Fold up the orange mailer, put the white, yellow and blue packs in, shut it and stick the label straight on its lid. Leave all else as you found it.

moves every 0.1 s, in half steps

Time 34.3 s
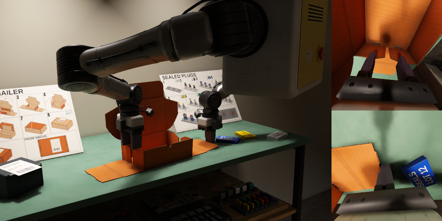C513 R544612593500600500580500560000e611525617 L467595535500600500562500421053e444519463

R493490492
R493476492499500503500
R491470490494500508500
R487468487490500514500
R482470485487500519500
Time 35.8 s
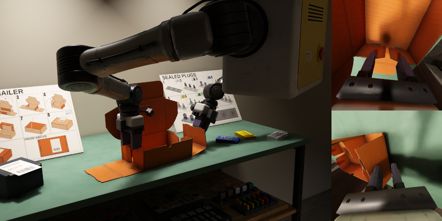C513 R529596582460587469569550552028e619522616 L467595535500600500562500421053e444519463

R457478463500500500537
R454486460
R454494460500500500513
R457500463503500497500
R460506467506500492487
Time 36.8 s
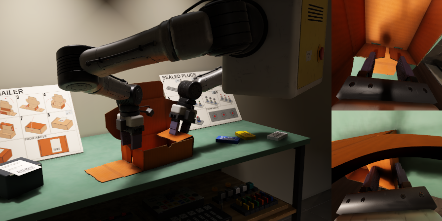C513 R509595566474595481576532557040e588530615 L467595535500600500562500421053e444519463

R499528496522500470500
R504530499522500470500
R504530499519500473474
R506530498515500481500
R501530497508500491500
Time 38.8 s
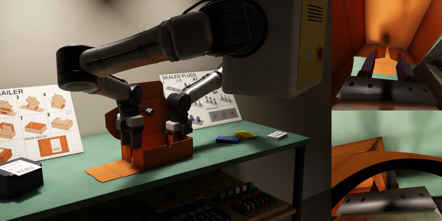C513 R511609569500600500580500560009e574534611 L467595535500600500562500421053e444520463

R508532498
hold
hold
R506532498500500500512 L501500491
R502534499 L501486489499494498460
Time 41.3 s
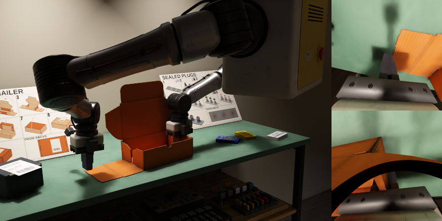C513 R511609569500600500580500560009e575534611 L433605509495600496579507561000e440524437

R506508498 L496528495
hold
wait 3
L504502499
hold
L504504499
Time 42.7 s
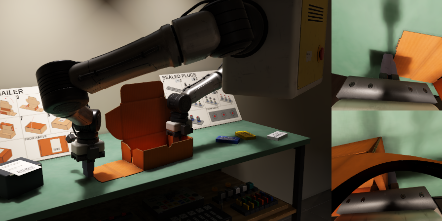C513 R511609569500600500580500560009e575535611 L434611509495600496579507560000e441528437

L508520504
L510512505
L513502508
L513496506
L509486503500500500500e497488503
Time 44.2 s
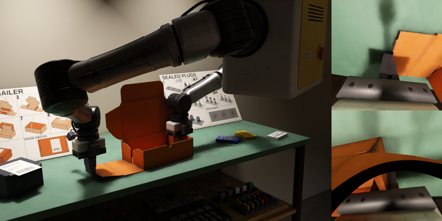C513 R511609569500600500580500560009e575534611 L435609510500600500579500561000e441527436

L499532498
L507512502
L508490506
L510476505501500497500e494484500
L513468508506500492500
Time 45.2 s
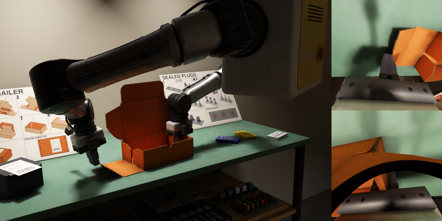C513 R511609569500600500580499560009e575534611 L440601513518597514577477559000e441526432

L549492535525500467500
L543492528524500469540
L524492515519500475500
L513494508513500483540
L521486514508500491540e500498500
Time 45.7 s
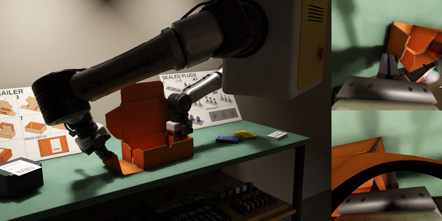C513 R511609569500600500580500560009e575534611 L447599519538588529570452553003e443532429

L530474522505500496540e496488508
L541472529501500497540
L546478533500500500540
L550486537500500500535
L550492537500500500520
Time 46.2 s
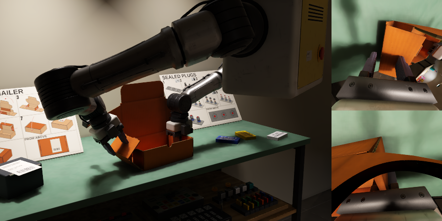C513 R511609569500600500580500560009e575534611 L459593528540587530569450553053e442530434

L546500533497500503500
L541504531494500506494
L538508528493500511500
L533510525490500514478
L527514519485500519500e503486554
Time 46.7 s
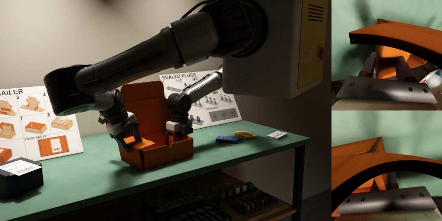C513 R511609569500600500580500560009e575534611 L469594536532592524573460556045e443531445

L521518512481500525490e503482556
L513522506478500528500e506482557
L504528501478500528500
L501532497479500528500
L501532496481500525474
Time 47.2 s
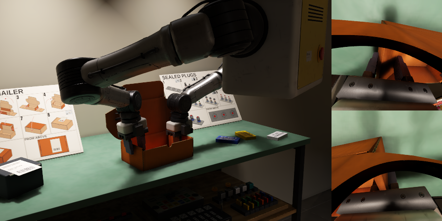C513 R511609569500600500580500560009e575534611 L471600537507600506579491560037e445527459

L499528496485500519500
L504530499491500511500
L506530500
L506530498
L503534495
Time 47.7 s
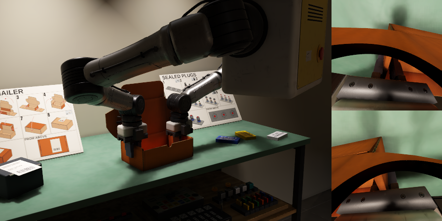C513 R511609569500600501580499560009e575534611 L468604536499600500580501560017e447527463

L500534494499498498491
L500526494
L502516493
hold
L504512494502498499495
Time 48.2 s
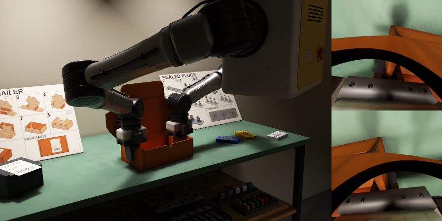C513 R511609569500600500580500561009e575534611 L468607535500600500580500561011e447529463

R503512497 L502520493
R503516497 L502532493
R503522497 L502538493
R503526497 L502536493
L502534493
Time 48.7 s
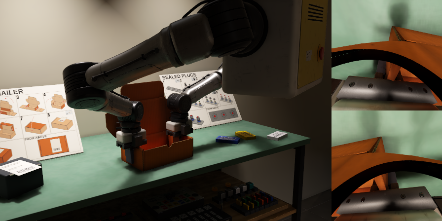C513 R511609569500600500580500561009e575534611 L467609535500600500580500560009e448530463

hold
hold
hold
R501530497500500500512 L503532495500500500512
R502534499 L501534497
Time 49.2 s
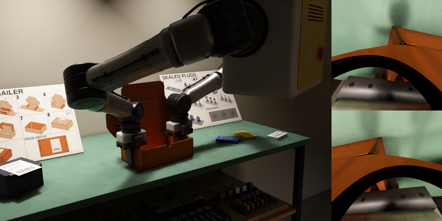C513 R511609569500600501580499560009e575535611 L467610535499600500580501560009e448531463

hold
L501534497500500500500
R504534501503500495500 L501534496497500503500
R507534502505500490500 L498536492494500506500
R509534503506500487500 L497536490490500509500
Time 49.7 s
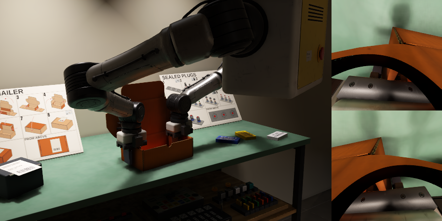C513 R511609569502600503580497560021e574535610 L467610535496600499580504560021e448531464

R509536503508500487500 L497536490490500509500e511508522
hold
L500536494494500502500
hold
hold
hold
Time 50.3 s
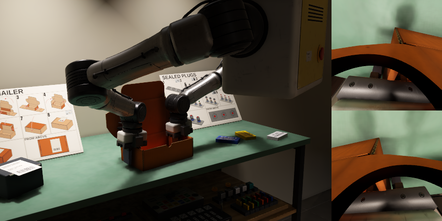C513 R512609569505600505579493560021e573535610 L466610535492600496579509560021e448529466

R501526496495500504497 L505528496504500492497
R498520492490500509486 L510518497508498485500
R500514494492500507500e509502501 L509514495505498488500
R503512497 L504510494
R504510499 L503508495
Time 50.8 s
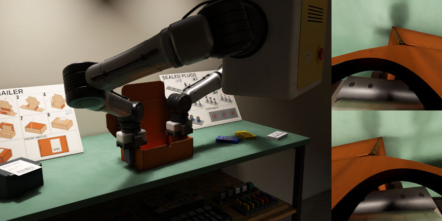C513 R511609569499600500580500560019e575534611 L467609535499600500580501560019e447530463

R504508499 L503508495499498498488
L503508495
R501506497
R500506500498494501497 L505506490500494500500
R497504503498488501500 L508504487500490500500
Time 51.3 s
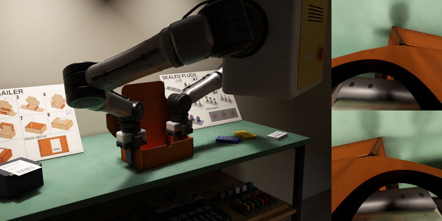C513 R511609569500600500579500562009e575534611 L468609535499600500579501562009e447530463

R491504511499482498500 L512504484500482500500
R485504518499476498500 L515504482500476500500
R483504518498474501500 L517504480502474499500
R483504514498474501500 L519504481502474499500
R487504511499480498500 L514504485500480500500
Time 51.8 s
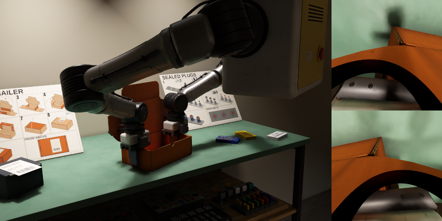C513 R507609572500600500564500576009e573532611 L472609530500600500565500576009e447532459

R490504509499486498500 L510504491500486500512
hold
hold
hold
L501504497
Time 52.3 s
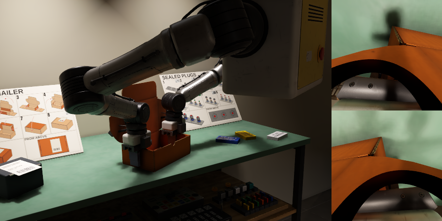C513 R506609574500600500560500580009e572532611 L473609529500600500560500580021e447533458

hold
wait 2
L501484497
L501460497e489474497
L499428498e481454493
L499410498503504497539e479448486
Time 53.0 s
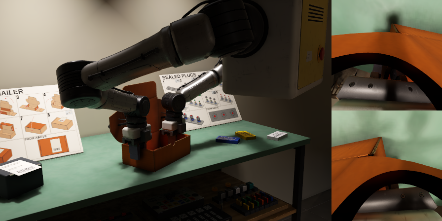C513 R506609574500600500560500580009e572532611 L473601529500600500560500580021e445527458

L500422494510516491500
L502450487518530484500
L501476479524542477500
L501490477530550476500
L502496474531554473500
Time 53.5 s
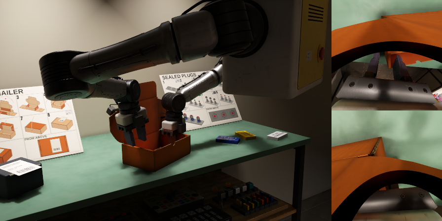C513 R506609574500600500560500580009e572532611 L473588525517597515579477557041e440522443

L502496474531552473500
L499496477535550478500
L495496478537550484500
L486496483543544497500
L477498488551536507500e508512441
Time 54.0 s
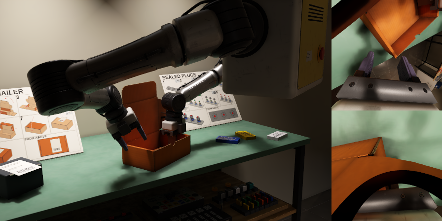C513 R506609574500600500560500580009e572532611 L472587520543585532588453506060e441527427

L471500488555532514500e510510440
L470498491555532516500e515518441
L470498491558532517500
L470498491558532517500
L470498491556530518500
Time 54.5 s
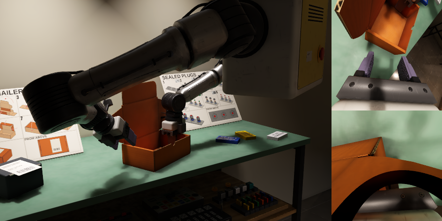C513 R506609574500600500560500580009e572532611 L464586517546567559588475459060e445533411

L465496495554528516500
L449492506542522512500
L431490520528514508500
L414486540514508504500e492510553
L408484553e484500574
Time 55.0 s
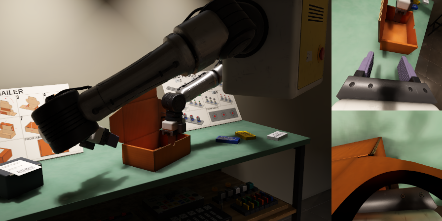C513 R506609574500600500560500580009e572532611 L448584520552550569580499441060e449541413

L425484566501500502500e485498585
L458492570e490502581
L492502559e497504562
L513506540e501504535
L525506511e501502502
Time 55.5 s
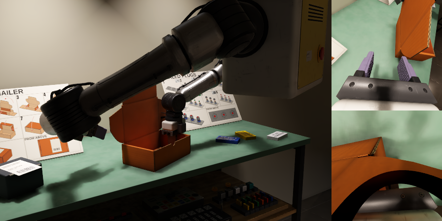C513 R506609574500600500560500580009e572532611 L439582536552550569580500440060e447541431

L530502488
L531500479
L536500482
L541500489
L545498496
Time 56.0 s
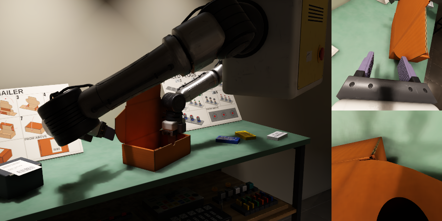C513 R506609574500600501559500581009e572532611 L447582533551550570581500441060e447541424

L546496506
L545496515
L539496523
R501504497499500498521 L533496531500500500460e497498524
L529496537500500500460e496496533
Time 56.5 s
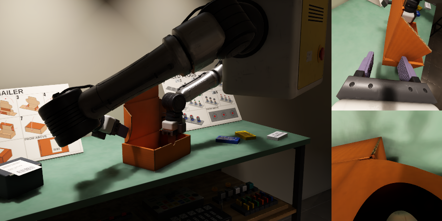C513 R506609574500600500559500580009e572532611 L458581537551551569580500440060e447542426

L526496542500500500460e499500536
L524498541500504500460e501504542
R501504497 L524498536500510500460e503504541
R499506498500500500500 L515500520500508500463e502504527
L509502508e502502512
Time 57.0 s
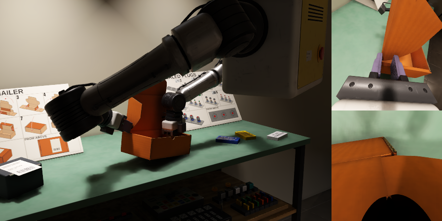C513 R506609574500600500560500580030e572532611 L463580545555550567578500437024e447542435

Le499500504
hold
hold
hold
hold
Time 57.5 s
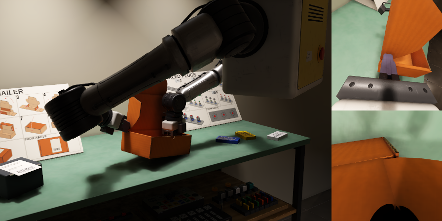C513 R506609574500600500560500580031e572532611 L463580545555550567577500437000e447542435

hold
hold
L499502498500494500500
L493502492500490500500
L488502483500492500500
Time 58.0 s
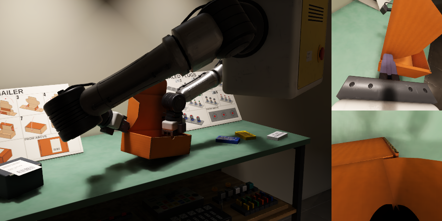C513 R506609574500600500560500580031e572532611 L462580544552550569580500440000e447542433

L485502480
L485502480
R501502497500500500476 L486502482
L485502480
R502504499 L485504480
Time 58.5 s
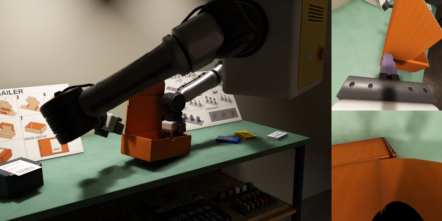C513 R506609574500600500560500580030e571532611 L458580539551550570580500440000e447542428

L484504478
L484504478
L489502480
R502508499 L496502489500500500540
L500502494500500500540
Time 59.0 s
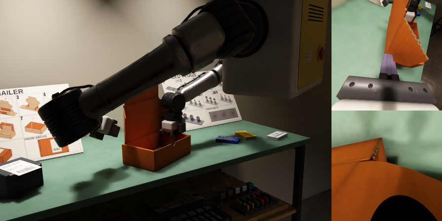C513 R506609574500600500560500580009e572532611 L455581535551550570580500441000e448542424

R502510499500500500497 L501502497500500500540
L499500498500500500540
L500500500500500500540
L500500500500500500540
hold
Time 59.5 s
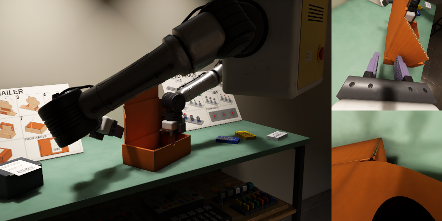C513 R506609574500600500559500580009e571532611 L455581535551550570580500441042e448542424

hold
L501500497
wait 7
L499500498
hold
hold
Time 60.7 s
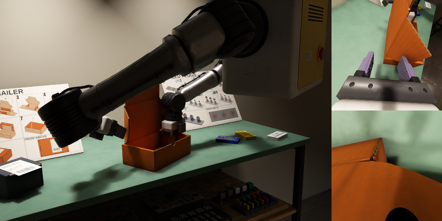C513 R506609574500600500559500580009e571532611 L455581534551550570580500441060e448542424

hold
L511498503
L523498507
L528498514e497494509
L523498520500498500460
